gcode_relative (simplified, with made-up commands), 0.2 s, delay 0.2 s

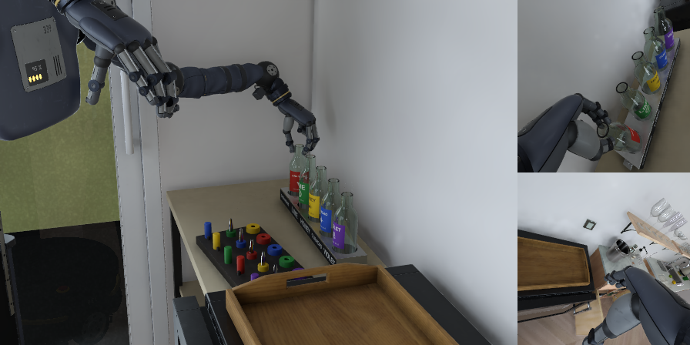R 456 -256 565, 0 0 -100, 100 0 0, 96, tips 15 -12 123, 21 106 124, 4 106 125, -13 107 122, -28 104 102. L 382 722 167, 0 0 -100, -100 0 0, 21, tips 16 -28 124, 24 -64 125, 6 -64 125, -10 -43 56, -22 -42 51. Base. Camera 939 -1048 819, -33 87 -36, 93 36 0

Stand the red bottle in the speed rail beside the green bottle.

T2 G91 G1 X0.3 Y-0.3 Z0.2 A0.0 B0.0 C8.8 S32.1
T2 M100 (thumb) -0.2 5.6 0.1
T2 M100 (index) 0.1 -5.9 0.0
T2 M100 (middle) 0.0 -5.4 0.0
T2 M100 (ring) 0.1 0.6 1.0
